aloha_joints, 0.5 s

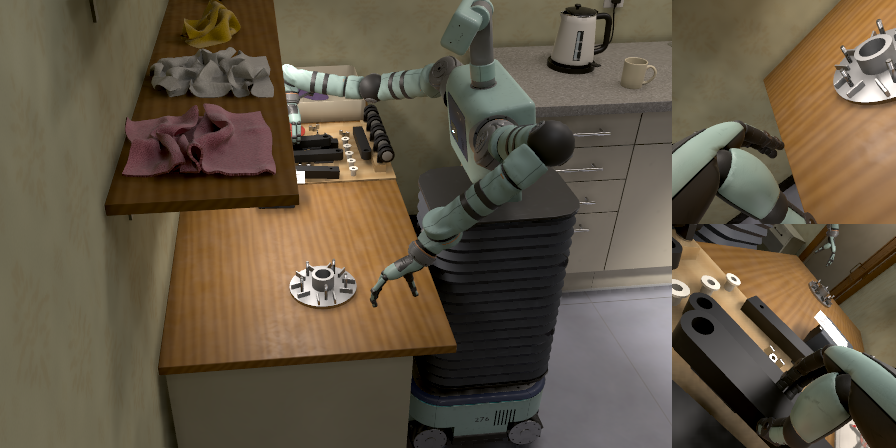R joints 52 53 -8 45 134 -133 -51, 529 -443 75, -1 1 -100, -2 100 1, 29, tips 13 18 104, 17 59 105, 4 60 104. L joints 36 125 -68 130 -151 22 -100, 359 470 106, 0 0 -100, -99 -17 0, 81, tips 13 10 103, 18 -89 104, 3 -89 105. Torso joints 212. Base. Camera 627 1745 1123, -9 -84 -54, -99 11 0
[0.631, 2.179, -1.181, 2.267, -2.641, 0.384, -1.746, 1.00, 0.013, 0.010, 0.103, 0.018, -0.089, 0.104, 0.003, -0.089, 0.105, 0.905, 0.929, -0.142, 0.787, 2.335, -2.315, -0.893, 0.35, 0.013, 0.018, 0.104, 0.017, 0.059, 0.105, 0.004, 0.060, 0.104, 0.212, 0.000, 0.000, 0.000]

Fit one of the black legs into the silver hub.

[0.631, 2.177, -1.183, 2.266, -2.644, 0.384, -1.745, 1.00, 0.013, 0.010, 0.103, 0.018, -0.089, 0.104, 0.003, -0.089, 0.105, 0.906, 0.949, -0.150, 0.820, 2.377, -2.334, -0.847, 0.17, 0.015, 0.040, 0.098, 0.017, 0.044, 0.101, 0.004, 0.053, 0.103, 0.212, 0.000, 0.000, 0.000]
